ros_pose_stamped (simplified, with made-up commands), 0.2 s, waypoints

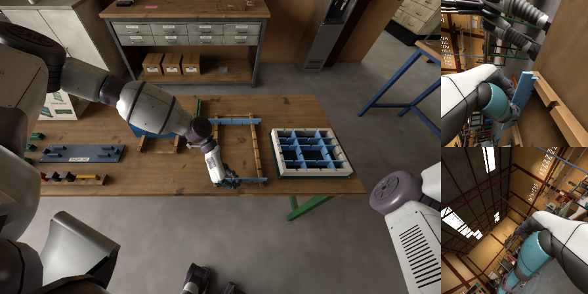R 513 -531 1575, 75 -64 15, -66 -69 30, 119, tips 21 -14 152, 30 130 154, 6 130 155. L 464 88 800, 29 -64 -71, 91 41 0, 1, tips 21 -48 153, 34 -69 154, 9 -70 154. Base. Head 24 55. Camera 185 29 1426, 53 23 -82, 41 -91 0
right_pose: {position: {x: 0.5128, y: -0.5306, z: 1.5746}, orientation: {x: 0.638, y: -0.129, z: 0.662, w: 0.370}}
right_gripper: {position: 0.1190}
right_thumb: {thumb_x: 0.0213, thumb_y: -0.0136, thumb_z: 0.1519}
right_index: {index_x: 0.0299, index_y: 0.1296, index_z: 0.1536}
right_middle: {middle_x: 0.0057, middle_y: 0.1303, middle_z: 0.1545}
left_pose: {position: {x: 0.4636, y: 0.0884, z: 0.8000}, orientation: {x: 0.501, y: 0.778, z: -0.205, w: 0.319}}
left_gripper: {position: 0.0009}
left_thumb: {thumb_x: 0.0210, thumb_y: -0.0482, thumb_z: 0.1534}
left_index: {index_x: 0.0339, index_y: -0.0693, index_z: 0.1544}
left_middle: {middle_x: 0.0090, middle_y: -0.0697, middle_z: 0.1544}
base: {forward: 0.0000, left: 0.0000, turn_left: 0.000}
head: {pan: 0.418, tilt: 0.958}

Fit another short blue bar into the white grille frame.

right_pose: {position: {x: 0.5127, y: -0.5305, z: 1.5747}, orientation: {x: 0.639, y: -0.129, z: 0.661, w: 0.371}}
left_pose: {position: {x: 0.4640, y: 0.0871, z: 0.8273}, orientation: {x: 0.502, y: 0.778, z: -0.206, w: 0.317}}
left_gripper: {position: 0.0000}
left_thumb: {thumb_x: 0.0230, thumb_y: -0.0645, thumb_z: 0.1478}
left_index: {index_x: 0.0326, index_y: -0.0625, index_z: 0.1522}
left_middle: {middle_x: 0.0083, middle_y: -0.0623, middle_z: 0.1510}
base: {forward: 0.0009, left: 0.0000, turn_left: 0.000}
